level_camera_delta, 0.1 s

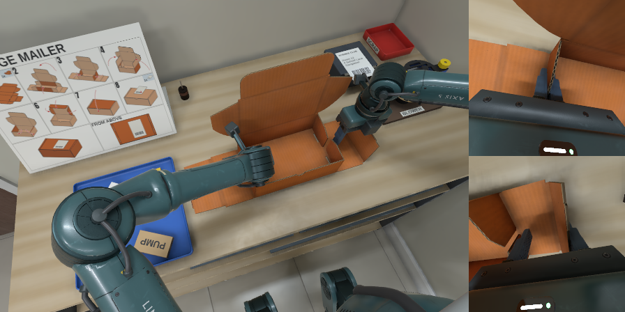R 280 649 393, -6 100 -2, 95 7 30, 60. L -9 660 336, -14 86 48, 96 0 29, 2. Base. Camera 678, -4 88 47, 100 5 0

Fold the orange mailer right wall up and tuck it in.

R498516503500500499500 L498514501501499500498 B500500500
